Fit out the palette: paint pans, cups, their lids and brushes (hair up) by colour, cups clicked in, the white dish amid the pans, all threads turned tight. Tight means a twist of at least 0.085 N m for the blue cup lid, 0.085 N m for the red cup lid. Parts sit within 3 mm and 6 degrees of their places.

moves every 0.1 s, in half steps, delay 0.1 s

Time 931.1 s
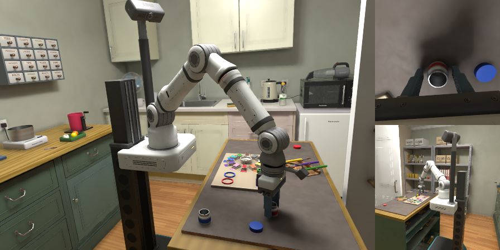C514 R559618417500600500437500422052e515497471

hold
hold
hold
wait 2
R499482502
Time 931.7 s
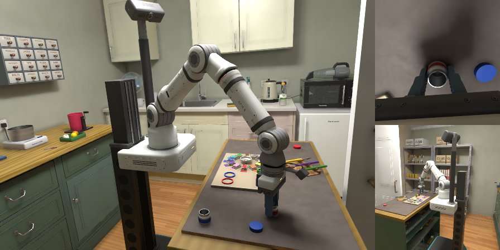C514 R559618417500600500437500422037e515497471

R496462507
R484446532500492500500
R470442561500482500500
R456456583500474500500
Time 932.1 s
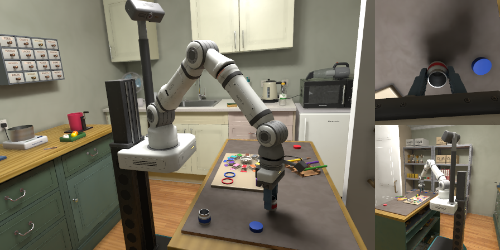C514 R558612420500600500439500421037e513492474

R450476596502470501500
R448492601502468501500
R448498604500468500500
R448500606500470500500
